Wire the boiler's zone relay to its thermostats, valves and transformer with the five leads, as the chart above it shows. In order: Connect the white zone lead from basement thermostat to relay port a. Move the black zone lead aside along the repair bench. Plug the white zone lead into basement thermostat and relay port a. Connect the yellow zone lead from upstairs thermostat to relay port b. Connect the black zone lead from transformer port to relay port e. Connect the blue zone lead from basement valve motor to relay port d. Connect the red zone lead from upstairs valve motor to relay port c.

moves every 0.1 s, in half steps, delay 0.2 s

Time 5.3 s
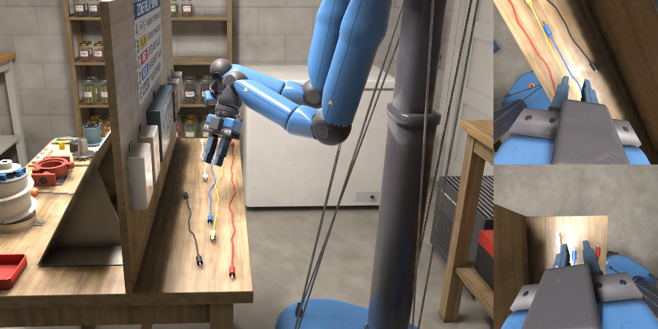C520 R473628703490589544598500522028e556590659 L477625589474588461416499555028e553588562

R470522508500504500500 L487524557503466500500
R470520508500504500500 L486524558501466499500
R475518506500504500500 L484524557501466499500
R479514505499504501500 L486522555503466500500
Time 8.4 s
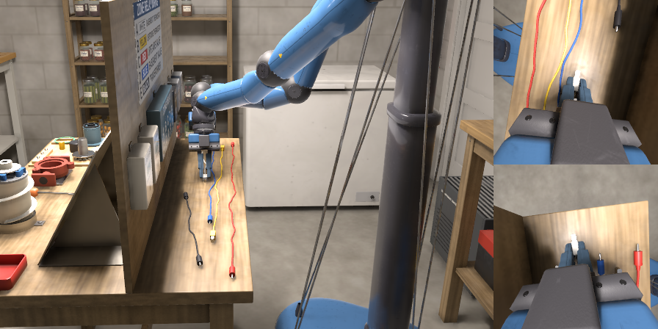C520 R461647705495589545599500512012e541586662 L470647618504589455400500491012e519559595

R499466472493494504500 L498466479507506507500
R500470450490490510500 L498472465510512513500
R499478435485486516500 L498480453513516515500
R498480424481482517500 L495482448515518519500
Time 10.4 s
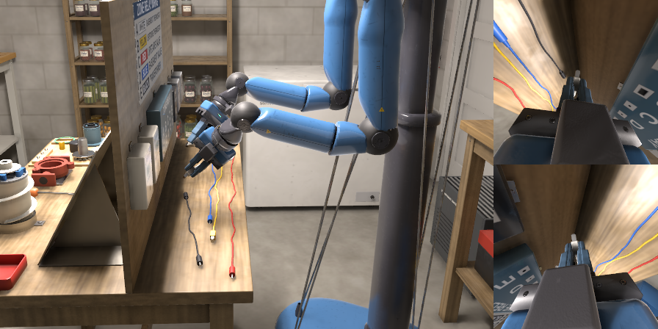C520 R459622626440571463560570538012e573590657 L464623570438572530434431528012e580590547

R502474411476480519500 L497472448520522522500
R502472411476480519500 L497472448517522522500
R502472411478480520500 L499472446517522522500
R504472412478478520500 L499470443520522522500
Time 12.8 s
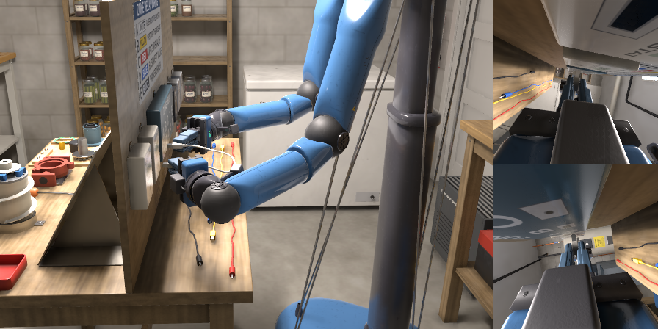C520 R458601557458500409500600500012e552589648 L460601523451500587499400500012e546584526

R492500500 L489498500
R489500500 L492498500
R489498500 L492500500
R489498500 L489500500
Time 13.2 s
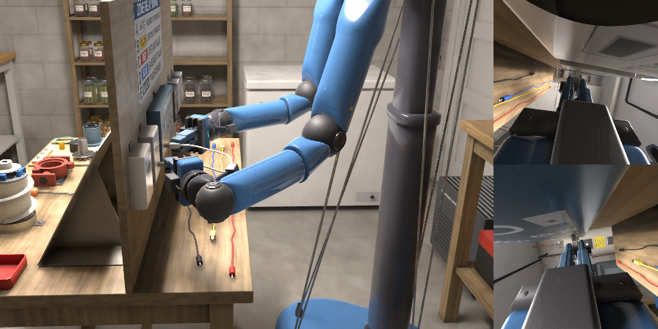C520 R456600556458500409500600500012e551589647 L457600523451500587499400500012e544584525

R489500500 L487500502
R486500500 L484500502
R483500500 L482500502
R483500500 L482500502
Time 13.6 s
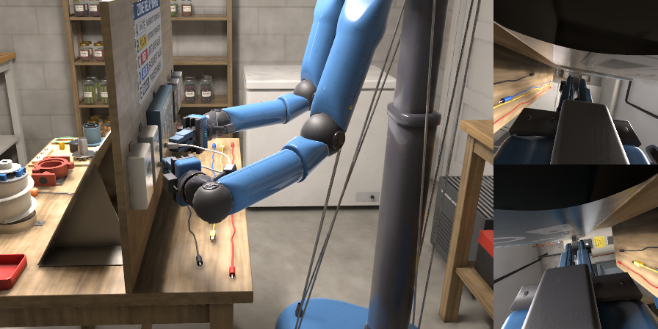C520 R455600556458500409500600500012e549588646 L456600523451500587500400500012e543583524

R480500500 L482500502
R476500499 L477500500
R473500499 L473500502
R469500501 L470500502
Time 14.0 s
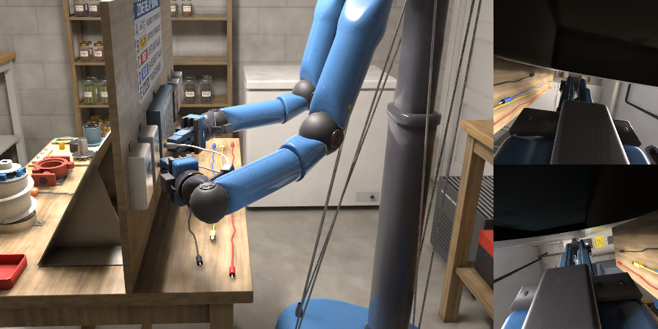C520 R454600556459500409500600500012e548588646 L455600522452500588499400500012e541582523

R470500499 L473500502
R492502500500502500500 L492502500500498500500
hold
hold
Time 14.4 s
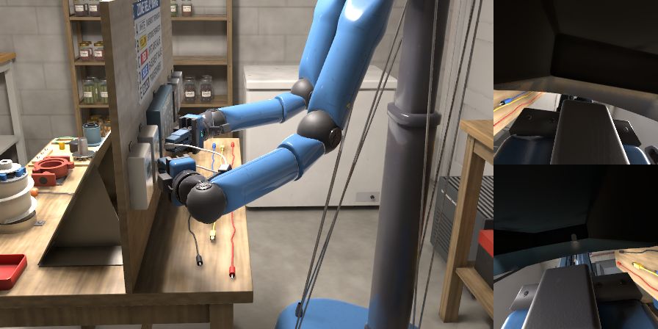C520 R453600556459500409500600500012e546587645 L454600522452501588499400500012e539581522

hold
hold
hold
R492500503499504499500 L492500503500498500500
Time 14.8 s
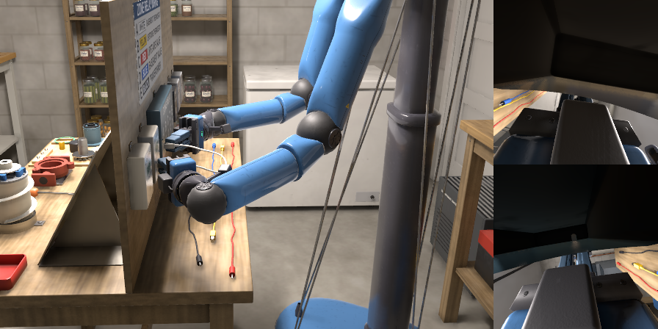C520 R453600556459500409499600500012e547587645 L454600522452500588500400500012e540581522

R494498503 L494500503
R497500503 L497500503
hold
hold
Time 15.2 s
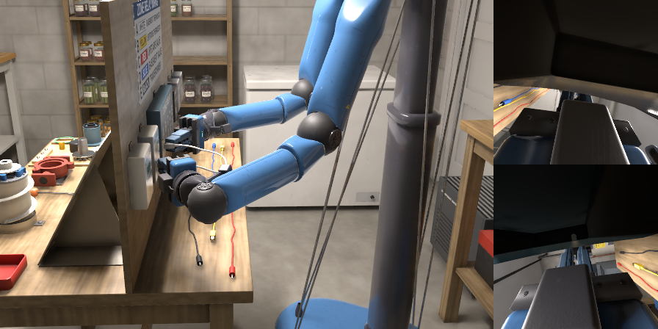C520 R453600556458500409500600500012e547588646 L454600522452500588500400500012e541582523

R497500503500500500514 L497500503500498500514
hold
hold
hold
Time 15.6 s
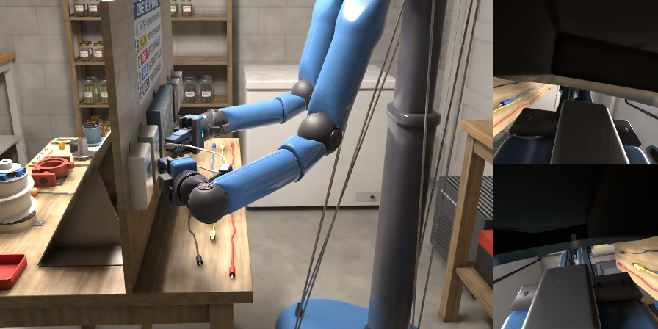C520 R453600556459500409500600500012e547588646 L454600522451500587500400500012e541582523

hold
R501498501
R510500513501502499496 L511498491499500499500
R523502531503502497500 L526500473
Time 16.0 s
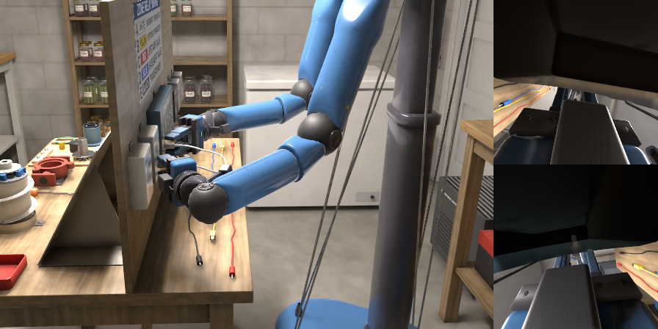C520 R453600556458500409500600500026e547588646 L454600523451500587500400500026e541582523

R529512539508504494500 L540510464496494493500
R522522532518510490500 L549522466493486485503
R515528525525514485500 L549528475490482479500
R512532522525514482500 L542528479488480478500
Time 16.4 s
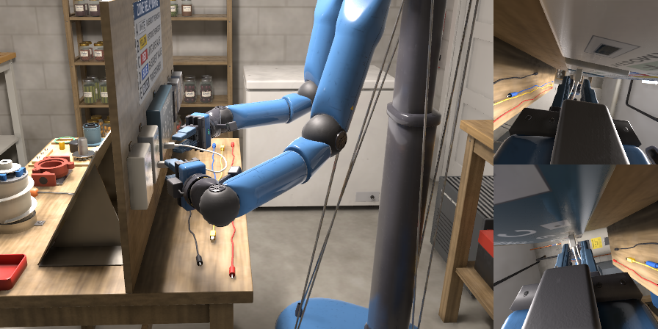C520 R457602562456504410503600503022e554589649 L459601518449503586497400501026e544583523

R510534524526516481500 L535526484488478475500
R509534525528516482500 L527522490487478473500
R510532527528516482500 L518518493485480475500
R512532528528516482500 L513514495485482475500
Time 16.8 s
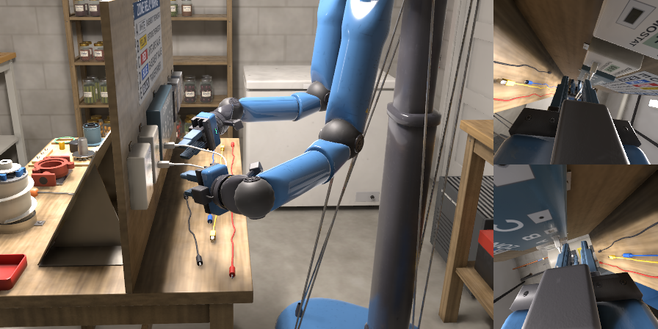C520 R460609567448529420518596523022e560590652 L469608513437522575476403508029e554587530

R512532531529516484500 L508512500487482473500
R513530529529516484500 L504510501485480475500
R515528531529518484500 L500508500485480475500
R516528532529518484500 L497506500485482475500
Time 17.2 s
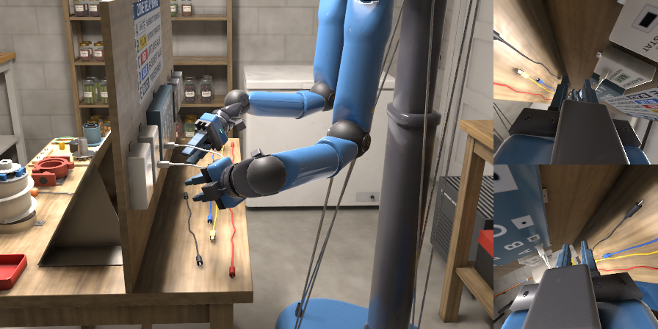C520 R463616574445552435533586540022e563590653 L472611512434542562456411514029e560589537

R516526535528518485500 L499508501482482475500
R516524535528516485500 L496508502482482475500
R518524536528516485500 L494508500482482475500
R521522536529518487500 L493508499482482475500
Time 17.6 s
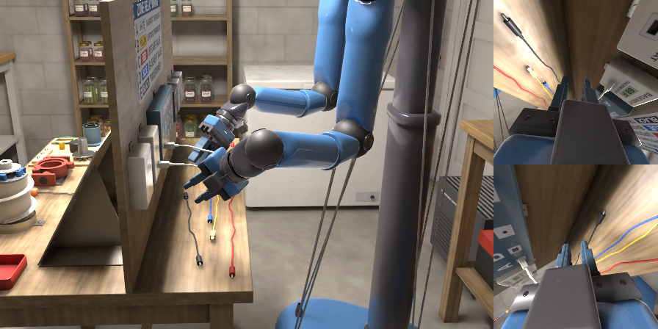C520 R466622581444570455548571551022e564590653 L471613512436562546438423516029e563590541

R521520536529520487500 L494510500482482475500
R521520536528520485500 L494512497481482476500
R521520536528520485500 L496514496481482476500
R519518538528520488500 L497514494481484476500
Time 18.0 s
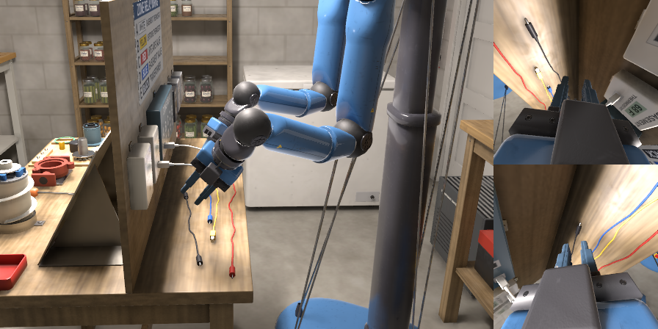C520 R470627589448583480562554557022e562590652 L470615512444578528422439516029e563590543

R521516536527520487500 L497516492481484476500
R519516535527522487500 L498520490481482476500
R516514532525524488500 L501522490480482478500
R513512529522524488500 L503524486480482478500
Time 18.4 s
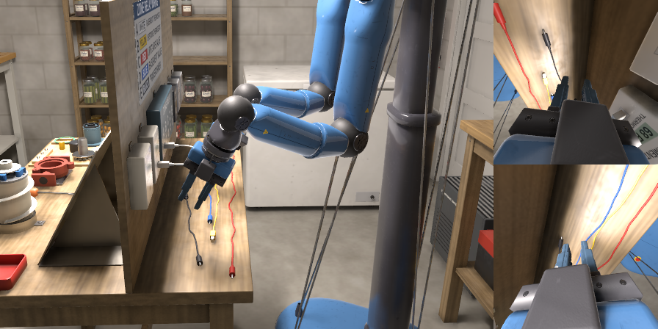C520 R475631597455589505576535555022e560590649 L469619510457590510411456513029e561590543

R509512520521526487500 L505526483481482476500
R500512508518528487500 L507530481478482476500
R483512489512530487500 L508534480478482476500
R461512463505532489500 L511536477480482478500
